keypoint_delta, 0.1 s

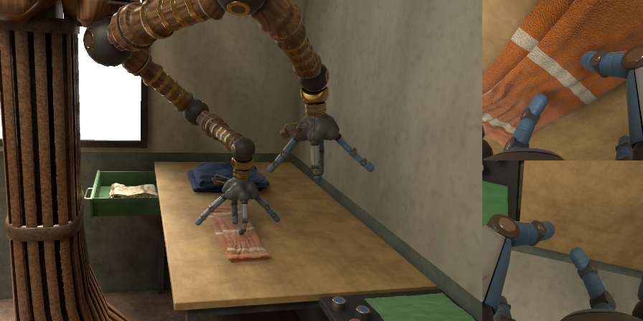R 253 367 1268, 17 98 4, 26 -9 96, 35, tips 0 -27 179, 144 0 160, 0 27 179, -145 0 159. L 33 649 1510, 0 100 0, -25 0 97, 69, tips 0 44 179, 146 0 157, 0 -44 179, -146 0 158. Base. Camera 1484, 2 26 97, 100 -7 0

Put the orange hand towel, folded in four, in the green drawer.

R500500500501500504499500496t500499500i503500497m500500500r499500499 L500503500498500504501500495t500500500i500500500m500500500r499500500 B500500500
